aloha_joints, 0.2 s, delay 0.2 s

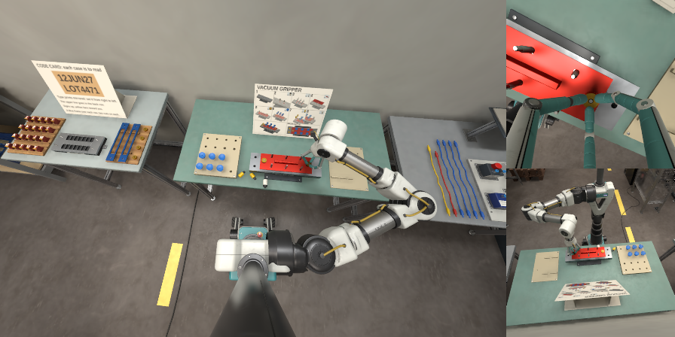R joints 97 71 -80 131 99 -99 159, 458 -302 121, 0 0 -100, -14 -99 0, 14, tips 0 -13 200, 12 7 200, -12 5 200. Torso joints 297. Base. Camera 100 -8 956, 36 1 -93, 1 -100 -1
[1.697, 1.238, -1.405, 2.288, 1.720, -1.723, 2.772, 0.08, 0.000, -0.013, 0.200, 0.012, 0.007, 0.200, -0.012, 0.005, 0.200, 0.297, 0.000, 0.000, 0.000]

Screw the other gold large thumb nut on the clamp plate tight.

[1.659, 1.237, -1.362, 2.293, 1.714, -1.735, 1.766, 0.08, 0.000, -0.013, 0.199, 0.011, 0.007, 0.200, -0.013, 0.006, 0.200, 0.297, 0.000, 0.000, 0.000]
